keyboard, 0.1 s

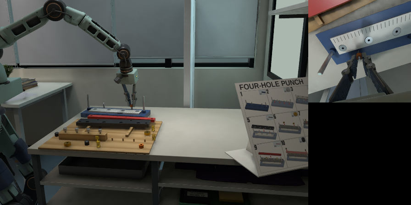R -128 367 1444, 8 96 25, -96 0 29, 16. Base. Camera 439, -1 25 97, 100 2 0

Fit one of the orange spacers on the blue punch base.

> f3 s1 x16
